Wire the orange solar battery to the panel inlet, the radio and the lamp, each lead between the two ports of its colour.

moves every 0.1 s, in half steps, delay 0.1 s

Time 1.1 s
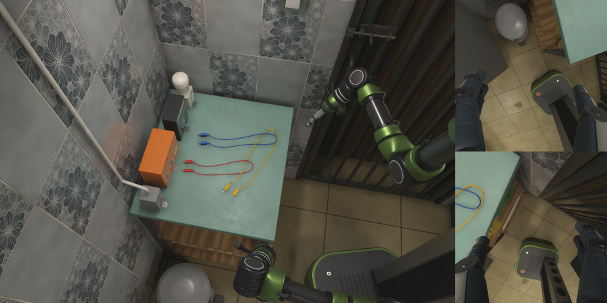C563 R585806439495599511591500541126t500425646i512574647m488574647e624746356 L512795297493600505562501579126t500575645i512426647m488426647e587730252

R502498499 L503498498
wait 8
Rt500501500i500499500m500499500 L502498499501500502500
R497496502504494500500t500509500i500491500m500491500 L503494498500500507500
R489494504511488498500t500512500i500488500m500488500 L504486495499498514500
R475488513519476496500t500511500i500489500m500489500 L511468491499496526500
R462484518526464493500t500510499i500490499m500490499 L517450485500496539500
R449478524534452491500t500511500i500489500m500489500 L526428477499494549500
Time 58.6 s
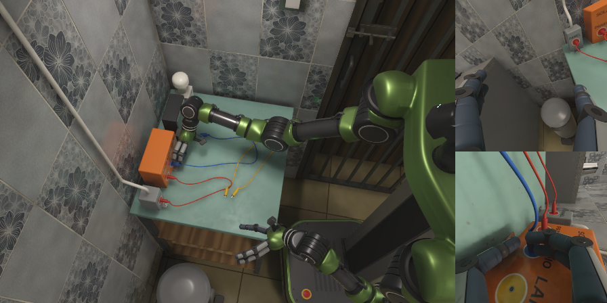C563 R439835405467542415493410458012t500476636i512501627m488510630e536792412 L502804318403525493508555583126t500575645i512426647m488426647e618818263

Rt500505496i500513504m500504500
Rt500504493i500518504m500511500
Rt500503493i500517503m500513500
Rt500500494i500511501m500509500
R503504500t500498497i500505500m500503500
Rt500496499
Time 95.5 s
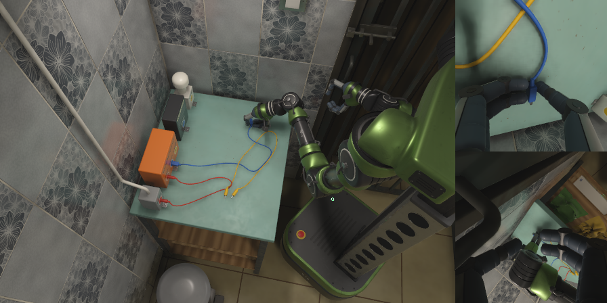C563 R589803459439572534530560426024t500479630i512520630m488520630e712778411 L515844456462592511408462497009t500514646i512488630m488488631e573794367

Lt500487496
Lt500485494
Lt500484493
Lt500483491
hold
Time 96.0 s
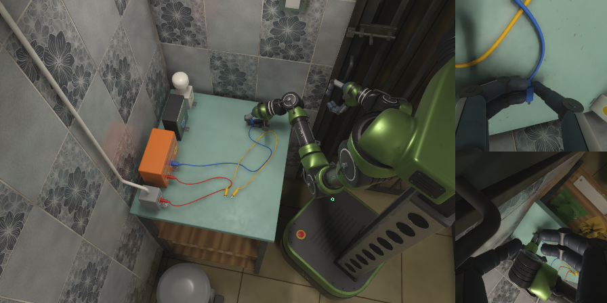C563 R589803458439572534530560426024t500479630i512520630m488520630e712778411 L515843456461591511408461497004t500508645i512487630m488486632e573794367

Lt500485492i500501500
Lt500487492m500504498
Lt500488493
Lt500489494
L502502498t500490495i500503499
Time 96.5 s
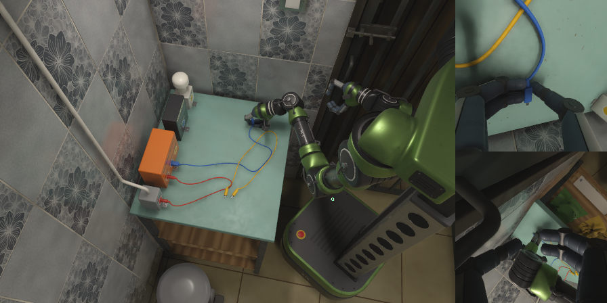C563 R589803459439572534530560426024t500479630i512520630m488520630e712778411 L515844456461592511408461497004t500506644i512485631m488484632e573794367

L502496498
L502482498506498497500
L499460496511496494500
L497436494523490491500t500502502
L495414491533482488500t500503503
L488404487544474480500t500504503
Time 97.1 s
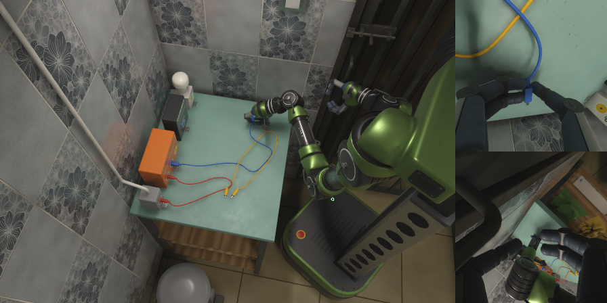C563 R588803459439572534530560426024t500479630i512520630m488520630e712778411 L515837456464592517407465492005t500508645i512486631m488485631e573795365

L480400485551466475500
L469408480553460471500t500499499
L458420475552454469500t500497498
L444440473548450467500
L432462471546446466500t500495497
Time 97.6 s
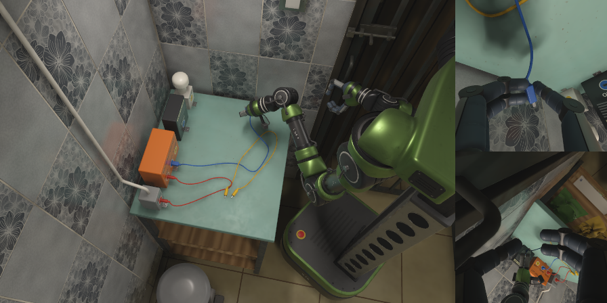C563 R588803459439572534530560426024t500479630i512520630m488520630e712778411 L510818453473587541409492458005t500510646i512488630m488488630e572796361

L417484471541446462500t500494496
L405506470541448458500t500493495
L396524473540452454500t500492495
L390540476540456452500
L388550480542460448500t500493498
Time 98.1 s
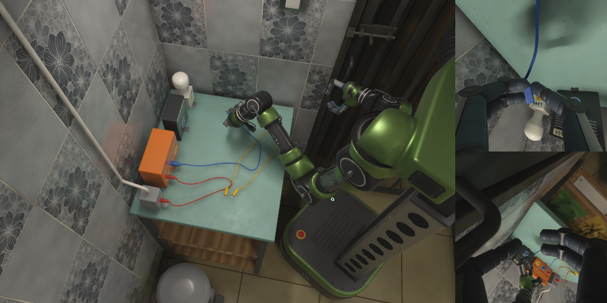C563 R588803459439572534530560426024t500479630i512520630m488520630e712778411 L492817448480579558434533432003t500507643i512488630m488485631e565795362

L387558487543466446500
L390560492545474444500
L393560496549480443500
L403554499547486445500
L415548501544490450500
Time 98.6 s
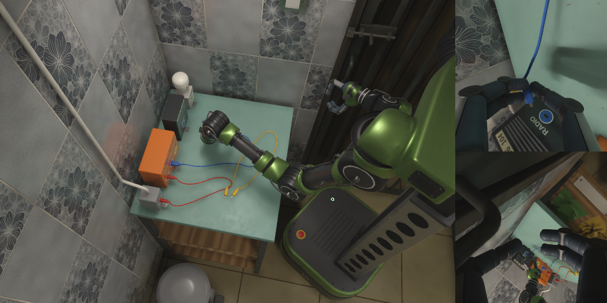C563 R588803459439572534530560426024t500479630i512520630m488520630e712778411 L469830447494562578471574439003t500506644i512488630m488484632e549790364

L434536503537494459500
L454526502528498470500
L472514500518500482500
L488506500
hold
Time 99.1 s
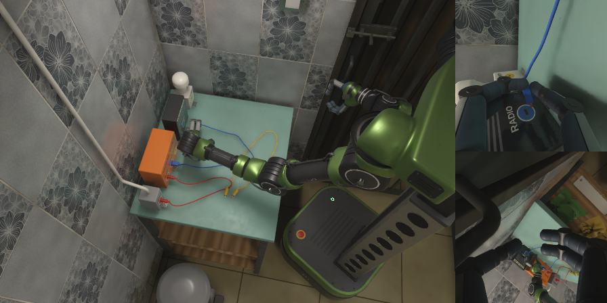C563 R588803458440572534530560426024t500479630i512520630m488520630e712778411 L457836448505543590493590457003t500506644i512488630m488484632e532782366

hold
hold
L510494499495500505500
L522486497489500511500
L544472494481502523500
L563460492474506532500
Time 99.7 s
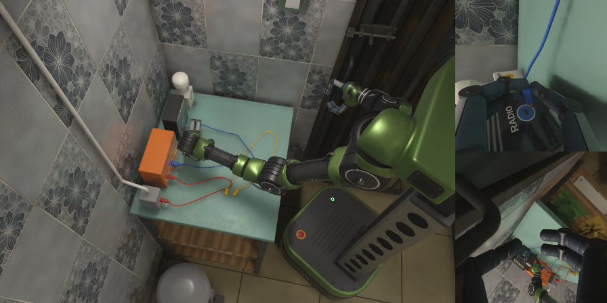C563 R588803458440572534530560426024t500479630i512520630m488520630e712778411 L458835448505545589492589456003t500506644i512488630m488484632e533782366

L584446491465510543500
L597436489460514550500
L604426490459518554500
L606424492459522554500
L604424496459528554500
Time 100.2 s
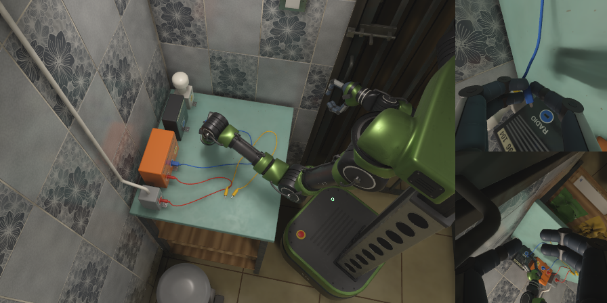C563 R588803458439572534530560426024t500479630i512520630m488520630e712778411 L474825446494565576464569438003t500506644i512488630m488484632e551791363

L603426501460534552500
L598430505462540549500
L590436508464544545500
L582444511465546543500
L574454512465550541500
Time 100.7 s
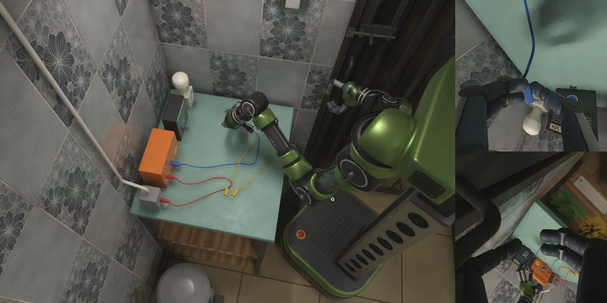C563 R588803459439572534530560426024t500479630i512520630m488520630e712778411 L494811446483580558429531437003t500506644i512488630m488484632e564795361

L565470516467552537500
L555484517466554535500
L545504520464556531500
L539520519463556529500
L531542520459556526500
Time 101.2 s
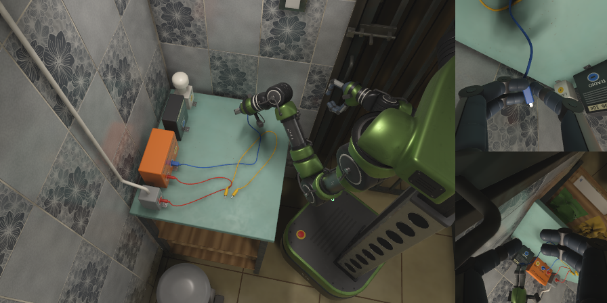C563 R588803459439572534530560426024t500479630i512520630m488520630e712778411 L508805449479588543406495465003t500506644i512488630m488484632e569796361

L524560517457554524500
L516578518454552520500
L512592515452550516500
L508604513449548513500
L508610511449544511500
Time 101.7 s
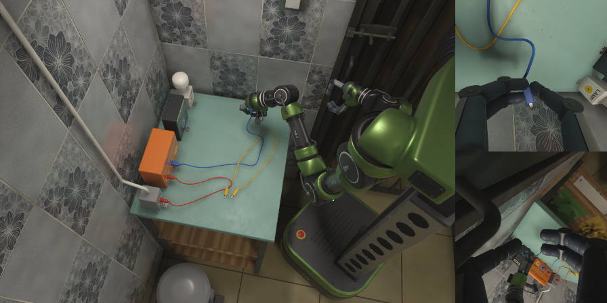C563 R589803459439572534530560426024t500479630i512520630m488520630e712778411 L512818452477595522404475508003t500506644i512488630m488484632e571796362

L505606507453536508500
L503594504460526505500
L502570502474516503500
L502550500486510502500
L502530498494504501500
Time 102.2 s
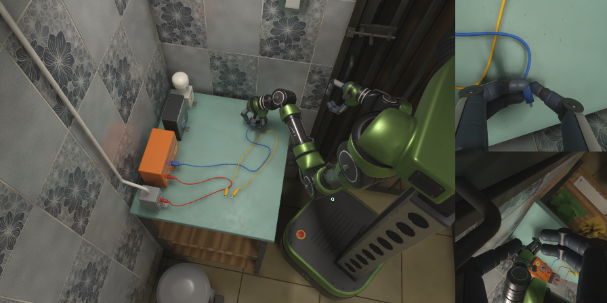C563 R588803459439572534530560426024t500479630i512520630m488520630e712778411 L513839454474597497411477539003t500506644i512488630m488484632e570794367

L500516498
L500508498
Lt500503501
Lt500505502
Lt500506503
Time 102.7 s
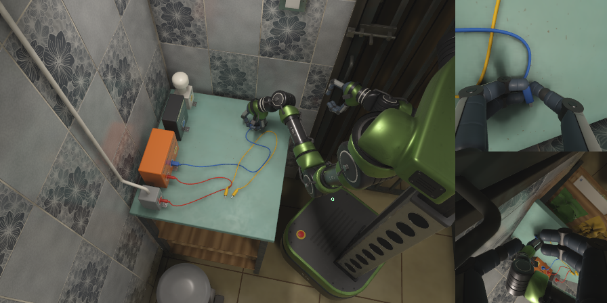C563 R589803458439572534530560426024t500479630i512520630m488520630e712778411 L513843454474596495412478542003t500506644i512488630m488484632e570794368

Lt500506503
Lt500504503
hold
Lt500501501
Lt500499500
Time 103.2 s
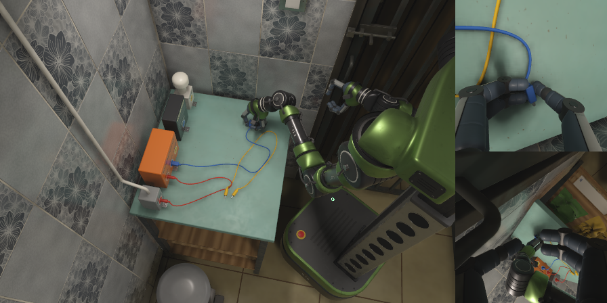C563 R589803458439572534530560426024t500479630i512520630m488520630e712778411 L513843454473596495412478542005t500509646i512488630m488487631e570794368

Lt500501500i500497500m500501500
Lt500524500i500503499m500504499
Lt500521498i500507497m500507496
Lt500511497i500502497m500502496
Lt500499495
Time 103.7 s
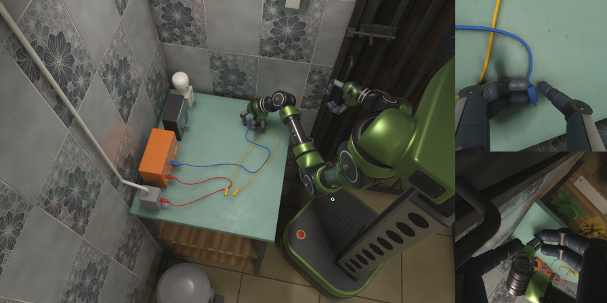C563 R589803459439572534530560426024t500479630i512520630m488520630e712778411 L513844454474596495412478542017t500524646i512490629m488490630e570794367

hold
Lt500511491i500489504m500489504
Lt500507488
Lt500504489
Lt500496494i500497501
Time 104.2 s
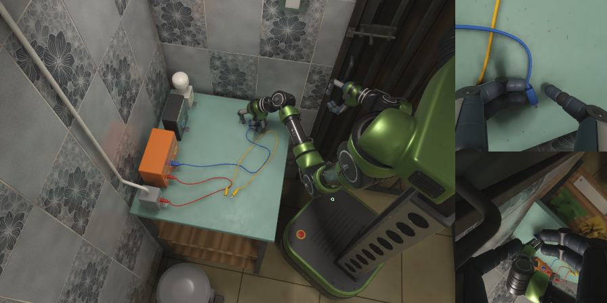C563 R588803459439572534530560426024t500479630i512520630m488520630e712778411 L513844454474596495412478542030t500530636i512483630m488484630e570794368

Lt500493498i500499500
hold
Lt500495500
Lt500497499i500502499m500502499
Lt500493496i500506497m500506497
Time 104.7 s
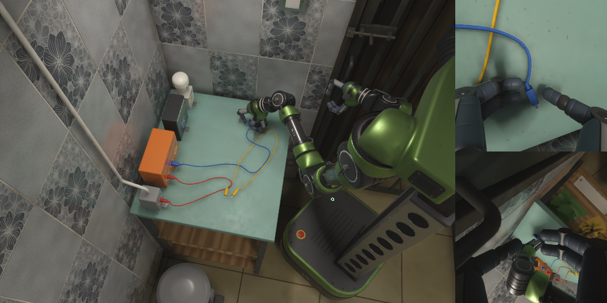C563 R588803459439572534530560426024t500479630i512520630m488520630e712778411 L513844454474596495412478542026t500524630i512480631m488480631e570794368

Lt500498500i500499500m500499500
Lt500500501i500498501m500498501
L500494498
L502490498
L502480498502498500500
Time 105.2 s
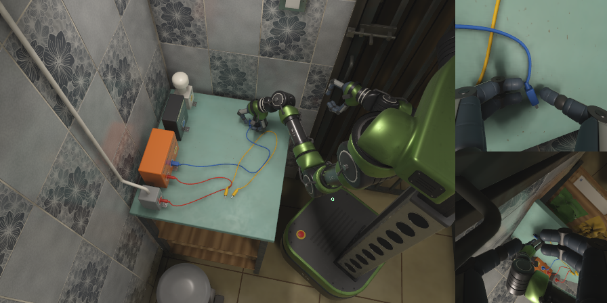C563 R588803459439572534530560426024t500479630i512520630m488520630e712778411 L513844454474596495412478542023t500521629i512481631m488481630e570794368

L504472497504494501500
L508464499511486505500
L514462498515474508500
L522466499523462509500
L526472501528454512500
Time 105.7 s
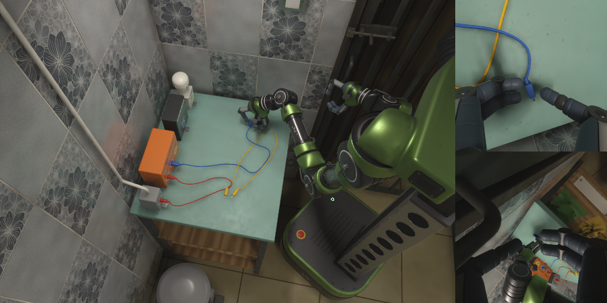C563 R588803459439572534530560426024t500479630i512520630m488520630e712778411 L514838454472596497410475534023t500521629i512480631m488480631e571794367

L528478500530450514500
L526484501530452512500
L522488499524460511500
L516490500519470508500
L510492501511482505500
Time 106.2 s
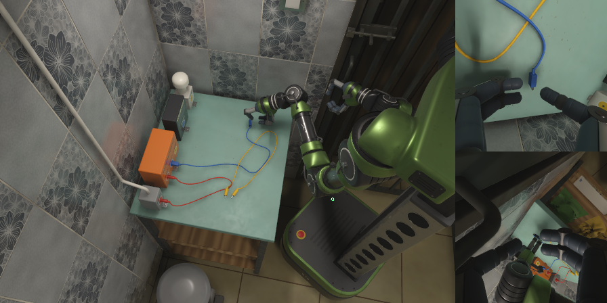C563 R589803459439572534530560426024t500479630i512520630m488520630e712778411 L519834454464593506407464497023t500521629i512480631m488480631e573794367

L504496499
hold
hold
hold
L498502498500502500500t500495500i500505500m500505500
L494506499500504500500
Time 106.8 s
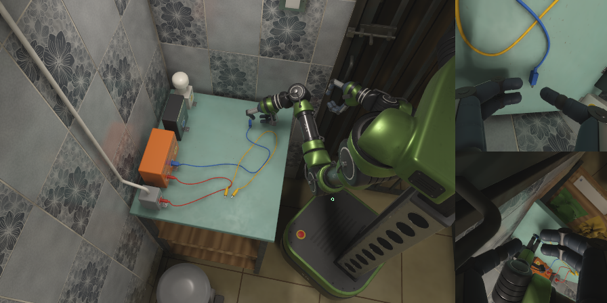C563 R588803459439572534530560426024t500479630i512520630m488520630e712778411 L520833455461592507408462488023t500521629i512480631m488480631e574794368

L488514498500506500500t500495500i500505500m500505500
L482520498500510500500i500502500m500502500
L478524499500510500500t500497499i500503499m500503499
L476522501500512500500t500498500i500503500m500503500
L480518501500510500500t500496498i500503499m500503499
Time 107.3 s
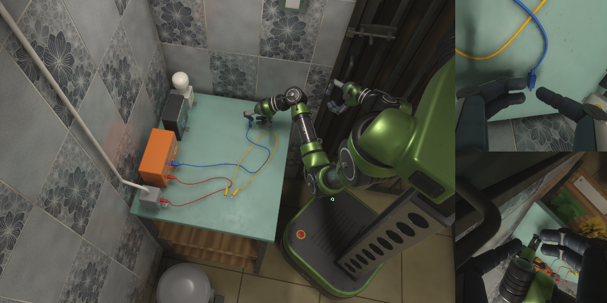C563 R588803459439572534530560426024t500479630i512520630m488520630e712778411 L517837455462592509408462493011t500515629i512486631m488486630e573794367

L486514500t500499500i500501500m500501500
L492508499502504500500t500496499i500503499m500503499
Lt500501501i500500501m500500501
Lt500501501
L502498498i500499500
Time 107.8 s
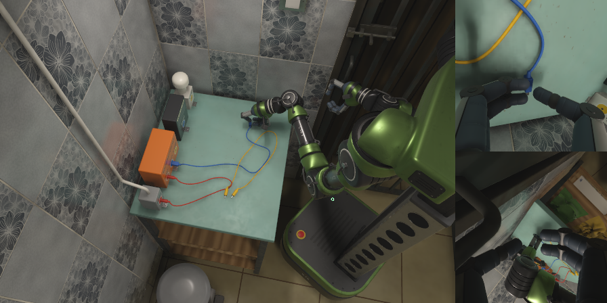C563 R588803459439572534530560426024t500479630i512520630m488520630e712778411 L515839455462592511407462497006t500512629i512489630m488489630e573795366

Li500499500
hold
Lt500494503
hold
Lt500494503
Lt500500505
Lt500502505
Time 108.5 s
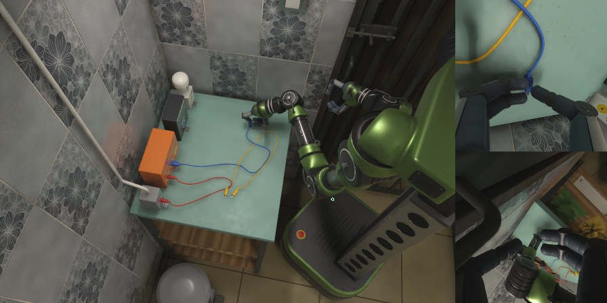C563 R588803459439572534530560426024t500479630i512520630m488520630e712778411 L515839455462592511407462497002t500508632i512488631m488488631e573795366

Lt500504505
Lt500505505
Lt500506505
Lt500506505
Lt500506505
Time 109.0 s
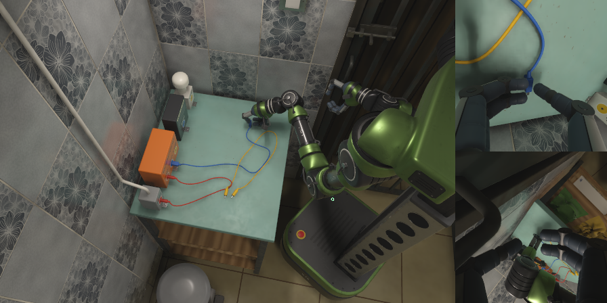C563 R588803459439572534530560426024t500479630i512520630m488520630e712778411 L515839455462592511407462497008t500513640i512488631m488488631e573795366

Lt500506504
hold
hold
L500502498
L500508498
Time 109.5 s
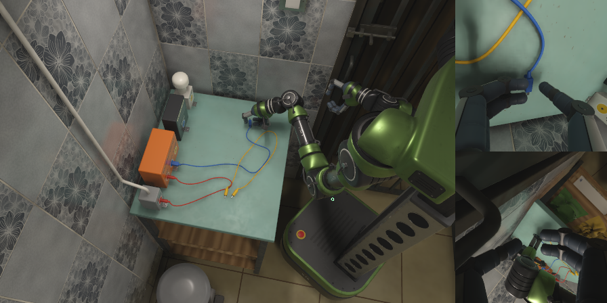C563 R588803459439572534530560426024t500479630i512520630m488520630e712778411 L515839455462592511407462497015t500521646i512488631m488488631e573795366

L500516498
L500522498
L500524498
L500522498
L502516498
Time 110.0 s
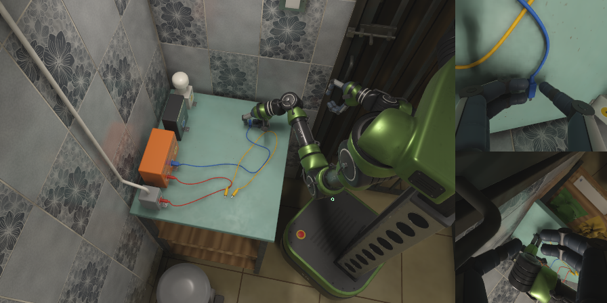C563 R588803459439572534530560426024t500479630i512520630m488520630e712778411 L515843455462592511407462497016t500521646i512488631m488488631e573795366

L502510498
L502506498
hold
hold
Lt500491500
Lt500490500
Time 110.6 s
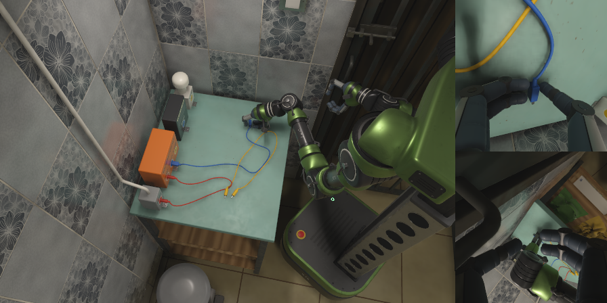C563 R589803459439572534530560426024t500479630i512520630m488520630e712778411 L515844455463592511407463497015t500521646i512489630m488488631e573795366

L500504498500500502500t500490500
Lt500489499
L502506498t500487497
Lt500488497
hold
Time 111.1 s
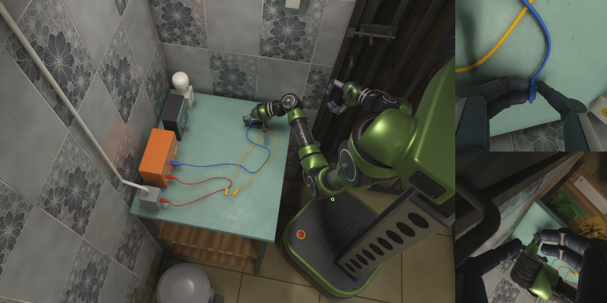C563 R589803458439572534530560426024t500479630i512520630m488520630e712778411 L514844455461591511408461497008t500513647i512488631m488488631e573795366

hold
hold
L504502497
L504494497
L501474496505498495500
L499452494515494492500i500501499m500501499
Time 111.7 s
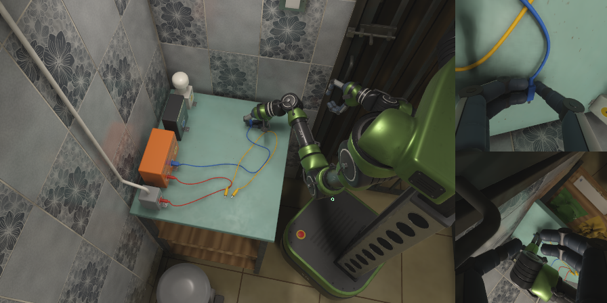C563 R589803459439572534530560426024t500479630i512520630m488520630e712778411 L514843455461591511408461497006t500510647i512487631m488487631e573795366

L495424493529486488500t500493498i500502499m500502499
L490408489538478483500t500492498i500503499
L484400486547470478500t500491497
L478402483553462473500t500491497
L465414478555456471500t500491497m500503499
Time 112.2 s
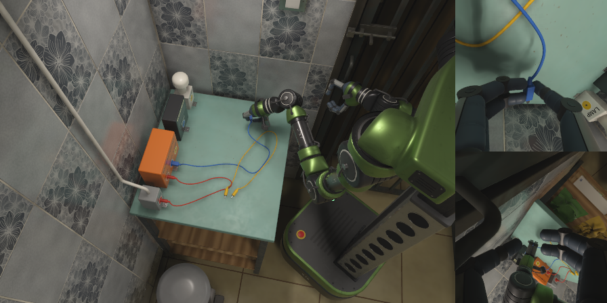C563 R589803459439572534530560426024t500479630i512520630m488520630e712778411 L513829455468591526406472480005t500508647i512486631m488486631e573796362

L454428476552452467500
L440450472546450466500
L428472471543448462500
L413496471541448460500
L404514472539450457500
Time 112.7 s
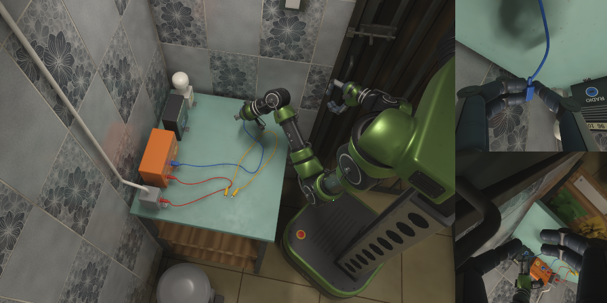C563 R589803459439572534530560426024t500479630i512520630m488520630e712778411 L504815450476584549417507445004t500508647i512486631m488486631e569796361

L396532475538454453500
L390544480540458450500
L389554484543464446500
L390558490545470446500
L394560494547478443500
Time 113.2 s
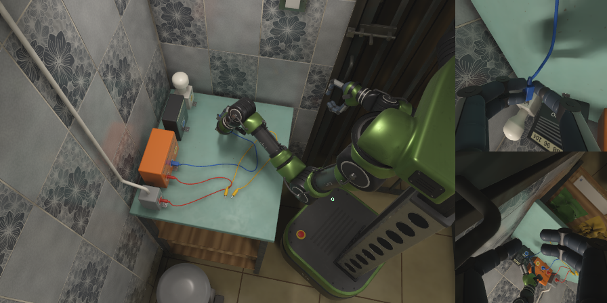C563 R588803459439572534530560426024t500479630i512520630m488520630e712778411 L482822447485574565448550431004t500508647i512486631m488486631e558793363

L399558499547484443500
L409552500545490446500
L424542502540492452500
L446532501532496466500
L464520503521498477500
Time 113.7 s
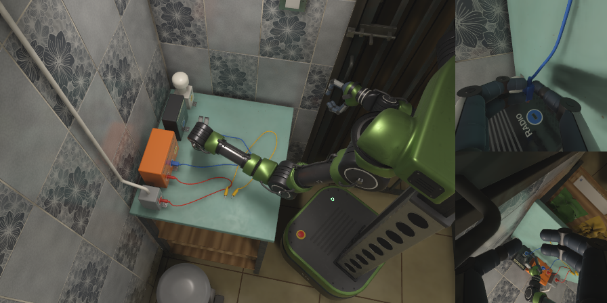C563 R588803458439572534530560426024t500479630i512520630m488520630e712778411 L462833447502552585483584449004t500508647i512486631m488486631e539786365

L482510500512500486500
hold
hold
hold
hold
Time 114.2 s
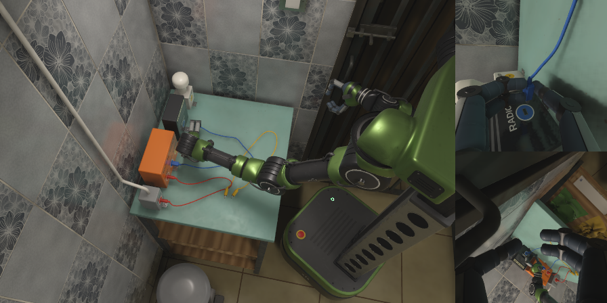C563 R588803458439572534530560426024t500479630i512520630m488520630e712778411 L457836447507543590493590458004t500508647i512486631m488486631e531781366

L498498500
L492498503
L484498504500498498500
L478498505499498496500
L474498505499498496500
L473498506499498496500
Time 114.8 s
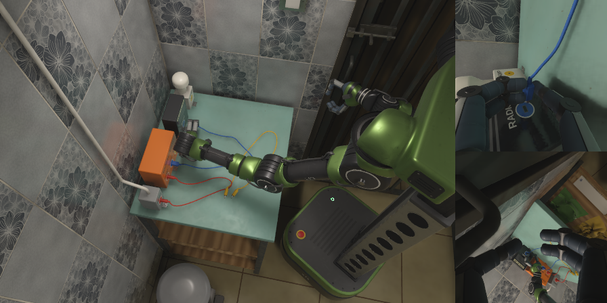C563 R588803458439572534530560426024t500479630i512520630m488520630e712778411 L454836448507543590495590458004t500508647i512486631m488486631e528779367

L476498505
L480498505
L484498502498498498500
L486496502
L488498502498496498500
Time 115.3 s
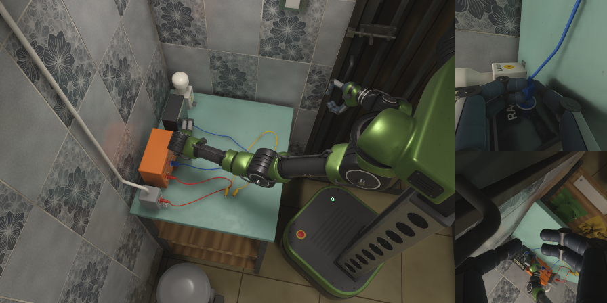C563 R588803458439572534530560426024t500479630i512520630m488520630e712778411 L450836449507543590497590457005t500508647i512486631m488486631e522774370

L486498504500496498500
L486498504499496496500
L488498504
L490498501t500491497
Lt500490496
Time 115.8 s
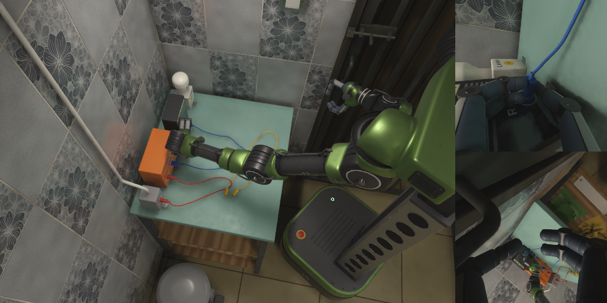C563 R588803458439572534530560426024t500479630i512520630m488520630e712778411 L448836450506544590500590456005t500507647i512486631m488485632e519770371

Lt500489496m500503499
L492498501
hold
L492496501t500490496
hold
